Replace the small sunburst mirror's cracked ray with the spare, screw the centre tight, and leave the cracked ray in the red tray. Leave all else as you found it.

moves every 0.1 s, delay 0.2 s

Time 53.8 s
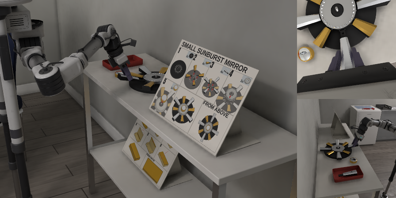C524 R481667686537591517541501409032e416637600

hold
R500500501
R501500501
R502501502
R503501501
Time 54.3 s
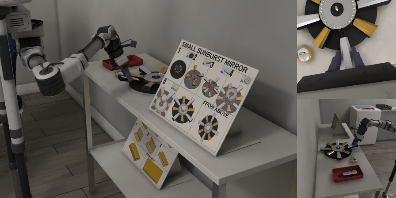C524 R482668686537591517541501409032e416637601

R503501501
R503500501
hold
hold
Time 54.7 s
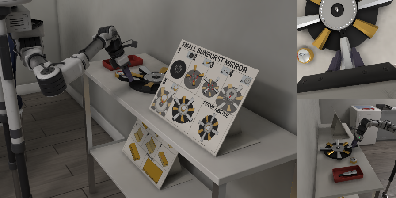C524 R483668687537591517541501409032e417638601

hold
hold
R502500501
R504499502
R503499501501499498500
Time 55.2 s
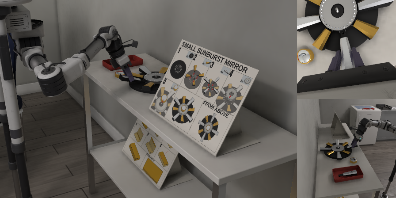C524 R483668687537591517541501409032e417637601

R501498500502499495500
R501498500503500494500
R503499502502500495500
R505500503501500497500
